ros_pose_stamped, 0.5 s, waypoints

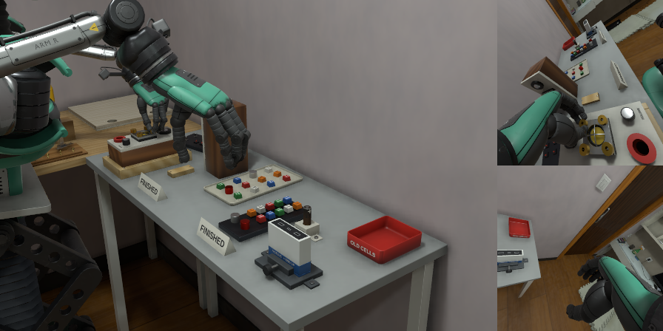R 261 -478 343, 1 -1 -100, 77 -63 1, 60, tips 15 9 124, 21 84 125, 4 84 125, -12 85 122, -27 87 109. L 440 343 115, -1 -1 -100, -44 90 0, 8, tips 15 -35 124, 23 -58 125, 6 -58 126, -10 -43 56, -22 -41 51. Base. Camera -43 -1186 645, 43 82 -39, 88 -47 -3
right_pose: {position: {x: 0.2614, y: -0.4784, z: 0.3430}, orientation: {x: 0.903, y: 0.429, z: 0.000, w: 0.008}}
right_gripper: {position: 0.0599}
right_thumb: {thumb_x: 0.0152, thumb_y: 0.0094, thumb_z: 0.1242}
right_index: {index_x: 0.0210, index_y: 0.0842, index_z: 0.1254}
right_middle: {middle_x: 0.0041, middle_y: 0.0845, middle_z: 0.1253}
right_ring: {ring_x: -0.0124, ring_y: 0.0851, ring_z: 0.1217}
right_little: {little_x: -0.0274, little_y: 0.0865, little_z: 0.1094}
left_pose: {position: {x: 0.4401, y: 0.3428, z: 0.1152}, orientation: {x: 0.228, y: -0.974, z: 0.002, w: 0.006}}
left_gripper: {position: 0.0084}
left_thumb: {thumb_x: 0.0149, thumb_y: -0.0348, thumb_z: 0.1243}
left_index: {index_x: 0.0234, index_y: -0.0584, index_z: 0.1248}
left_middle: {middle_x: 0.0057, middle_y: -0.0578, middle_z: 0.1261}
left_ring: {ring_x: -0.0100, ring_y: -0.0427, ring_z: 0.0558}
left_little: {little_x: -0.0218, little_y: -0.0414, little_z: 0.0511}
base: {forward: 0.0000, left: 0.0000, turn_left: 0.000}

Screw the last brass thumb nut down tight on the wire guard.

right_pose: {position: {x: 0.2612, y: -0.4787, z: 0.3430}, orientation: {x: 0.903, y: 0.429, z: 0.000, w: 0.008}}
right_gripper: {position: 0.0605}
right_thumb: {thumb_x: 0.0152, thumb_y: 0.0088, thumb_z: 0.1244}
right_index: {index_x: 0.0210, index_y: 0.0846, index_z: 0.1255}
right_middle: {middle_x: 0.0041, middle_y: 0.0847, middle_z: 0.1253}
right_ring: {ring_x: -0.0124, ring_y: 0.0849, ring_z: 0.1217}
right_little: {little_x: -0.0274, little_y: 0.0866, little_z: 0.1094}
left_pose: {position: {x: 0.4402, y: 0.3428, z: 0.1151}, orientation: {x: -0.302, y: -0.953, z: 0.001, w: 0.005}}
left_gripper: {position: 0.0000}
left_thumb: {thumb_x: 0.0149, thumb_y: -0.0497, thumb_z: 0.1193}
left_index: {index_x: 0.0224, index_y: -0.0531, index_z: 0.1230}
left_middle: {middle_x: 0.0056, middle_y: -0.0496, middle_z: 0.1226}
left_ring: {ring_x: -0.0101, ring_y: -0.0430, ring_z: 0.0556}
left_little: {little_x: -0.0214, little_y: -0.0414, little_z: 0.0511}
base: {forward: -0.0001, left: 0.0001, turn_left: 0.000}
